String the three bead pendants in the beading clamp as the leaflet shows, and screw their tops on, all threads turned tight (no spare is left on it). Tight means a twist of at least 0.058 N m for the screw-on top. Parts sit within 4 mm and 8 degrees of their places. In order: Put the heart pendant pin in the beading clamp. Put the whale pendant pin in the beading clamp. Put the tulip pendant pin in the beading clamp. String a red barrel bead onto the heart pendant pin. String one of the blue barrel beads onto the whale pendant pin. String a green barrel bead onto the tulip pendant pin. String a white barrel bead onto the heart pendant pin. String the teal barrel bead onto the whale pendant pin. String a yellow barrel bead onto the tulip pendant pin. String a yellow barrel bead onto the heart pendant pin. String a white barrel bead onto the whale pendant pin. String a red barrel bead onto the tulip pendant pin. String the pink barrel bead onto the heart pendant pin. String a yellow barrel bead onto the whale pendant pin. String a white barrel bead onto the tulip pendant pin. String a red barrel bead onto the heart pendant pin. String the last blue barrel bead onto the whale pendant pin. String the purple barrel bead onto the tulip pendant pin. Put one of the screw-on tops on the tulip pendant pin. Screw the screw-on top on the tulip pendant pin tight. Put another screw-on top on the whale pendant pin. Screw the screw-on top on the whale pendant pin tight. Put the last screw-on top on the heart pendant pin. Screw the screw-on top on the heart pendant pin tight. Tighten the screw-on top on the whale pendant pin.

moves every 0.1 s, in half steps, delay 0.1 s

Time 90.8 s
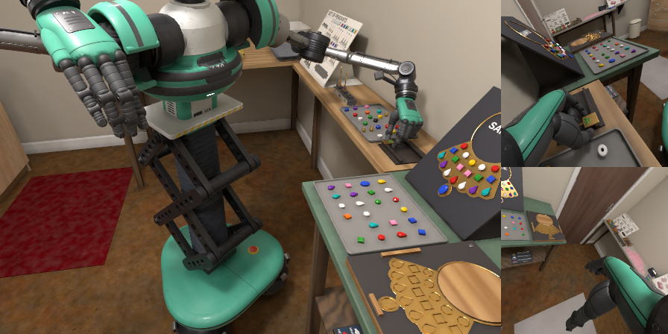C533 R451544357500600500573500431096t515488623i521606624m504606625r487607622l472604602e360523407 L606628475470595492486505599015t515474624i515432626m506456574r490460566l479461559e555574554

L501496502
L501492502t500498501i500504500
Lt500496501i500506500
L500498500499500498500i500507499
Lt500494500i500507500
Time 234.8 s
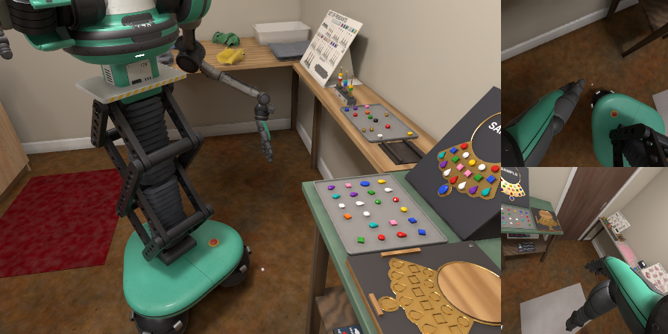C533 R407523370500600500573500431096t515488623i521606624m504606625r487607622l472604602e315502417 L494681543434561456438423485030t555396574i527356597m504346602r482355597l460376584e442583569

L478582392518464511500e529524464
L477572403518468506500e529520464
L480562416518472503500e529516467
L482554428516474500500e528514468
L484546439513476497500e525512471
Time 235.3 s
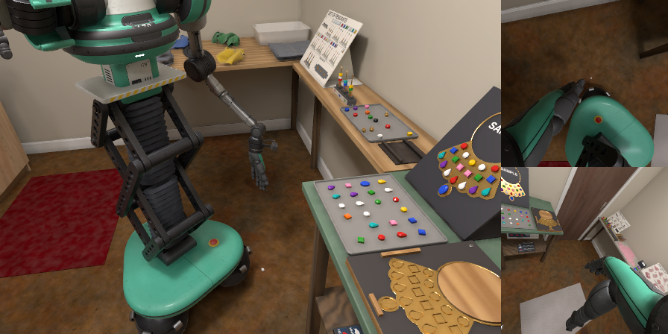C533 R407523369500600500573500431096t515488623i521606624m504606625r487607622l472604602e315502417 L489700518444564448452423457030t555396574i527356597m504346602r482355597l460376584e451589559

L489538448513480494500e523508475
L493532458510484494500e522508476
L495526467508486493500e519506479
L498520473506488495500e517504483
L499514480505490496500e514504485
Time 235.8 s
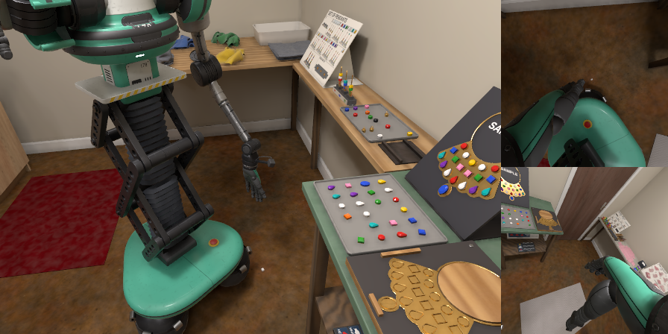C533 R407523369500600500573500431096t515488623i521606624m504606625r487607622l472604602e315501417 L488709507456572446456430444030t555396574i527356597m504346602r482355597l460376584e457591553

L499510487503492495500e508502491
L501506492e506500495
hold
hold
L500500500
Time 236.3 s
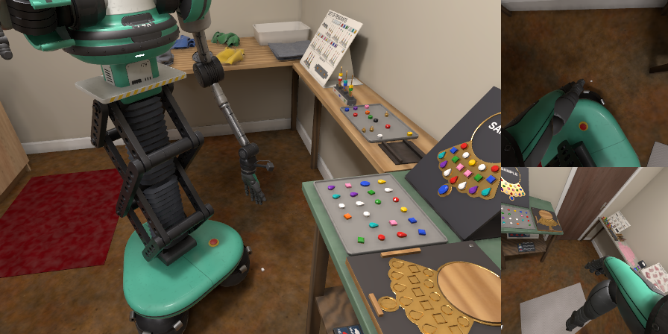C533 R407523369500600500573500431096t515488623i521606624m504606625r487607622l472604602e315501417 L488711504459573446456432441030t555396574i527356597m504346602r482355597l460376584e458591552

hold
hold
R500502500 L500502500
R500506500e500506500 L500506500e496508498
R502514499e502514499 L498514501e493516498
